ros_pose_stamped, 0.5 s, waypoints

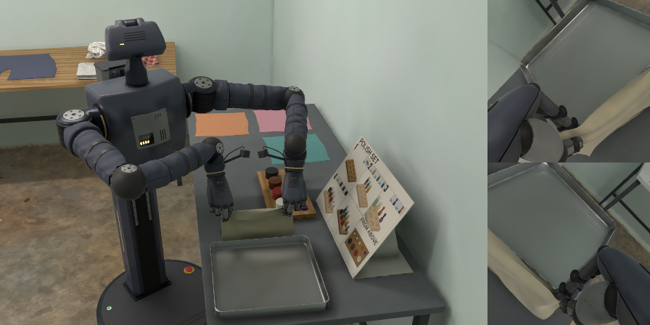R 402 92 120, -17 10 -98, 92 -34 -19, 0, tips 11 39 124, 25 45 124, 6 53 124, -10 43 56, -22 42 51. L 498 265 115, -16 8 -98, -77 62 18, 0, tips 17 -34 124, 24 -48 125, 8 -47 126, -10 -43 56, -22 -42 51. Base. Camera 1489 -616 1070, -70 50 -50, 59 81 -1
right_pose: {position: {x: 0.4018, y: 0.0924, z: 0.1203}, orientation: {x: -0.818, y: -0.567, z: 0.042, w: 0.088}}
right_gripper: {position: 0.0000}
right_thumb: {thumb_x: 0.0114, thumb_y: 0.0391, thumb_z: 0.1235}
right_index: {index_x: 0.0246, index_y: 0.0449, index_z: 0.1239}
right_middle: {middle_x: 0.0058, middle_y: 0.0532, middle_z: 0.1241}
right_ring: {ring_x: -0.0097, ring_y: 0.0428, ring_z: 0.0562}
right_little: {little_x: -0.0219, little_y: 0.0416, little_z: 0.0508}
left_pose: {position: {x: 0.4982, y: 0.2648, z: 0.1145}, orientation: {x: 0.432, y: -0.897, z: -0.073, w: 0.053}}
left_gripper: {position: 0.0000}
left_thumb: {thumb_x: 0.0168, thumb_y: -0.0344, thumb_z: 0.1244}
left_index: {index_x: 0.0238, index_y: -0.0484, index_z: 0.1251}
left_middle: {middle_x: 0.0078, middle_y: -0.0472, middle_z: 0.1258}
left_ring: {ring_x: -0.0101, ring_y: -0.0430, ring_z: 0.0558}
left_little: {little_x: -0.0220, little_y: -0.0422, little_z: 0.0507}
base: {forward: 0.0000, left: 0.0000, turn_left: 0.000}

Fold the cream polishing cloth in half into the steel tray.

right_pose: {position: {x: 0.4343, y: 0.0749, z: 0.1122}, orientation: {x: -0.815, y: -0.566, z: 0.053, w: 0.115}}
right_thumb: {thumb_x: 0.0173, thumb_y: 0.0581, thumb_z: 0.1162}
right_index: {index_x: 0.0203, index_y: 0.0371, index_z: 0.1204}
right_middle: {middle_x: 0.0054, middle_y: 0.0459, middle_z: 0.1206}
right_ring: {ring_x: -0.0107, ring_y: 0.0425, ring_z: 0.0557}
right_little: {little_x: -0.0215, little_y: 0.0414, little_z: 0.0510}
left_pose: {position: {x: 0.5290, y: 0.2482, z: 0.1074}, orientation: {x: 0.431, y: -0.895, z: -0.096, w: 0.066}}
left_thumb: {thumb_x: 0.0178, thumb_y: -0.0567, thumb_z: 0.1162}
left_index: {index_x: 0.0200, index_y: -0.0382, index_z: 0.1213}
left_middle: {middle_x: 0.0044, middle_y: -0.0367, middle_z: 0.1198}
left_ring: {ring_x: -0.0102, ring_y: -0.0427, ring_z: 0.0558}
left_little: {little_x: -0.0214, little_y: -0.0413, little_z: 0.0513}
